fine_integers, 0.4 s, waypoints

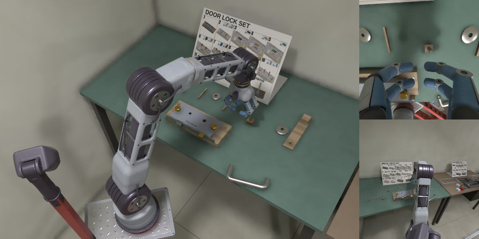R 558 -473 97, 0 1 -100, -75 -67 -1, 19, tips 19 -18 131, 18 17 131, -18 17 130, -18 -17 131. Base. Camera -295 -185 1143, 64 -3 -77, -17 -98 -10
55819,-47342,9652,-28594,12790,81,1855,1862,-1752,13060,1842,1702,13053,-1842,1669,13045,-1842,-1688,13069,0,0,0

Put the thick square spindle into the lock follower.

54703,-50487,8480,-28816,12589,106,1876,1860,-1727,12994,1842,1747,13114,-1842,1715,13106,-1842,-1650,13120,2,2,3
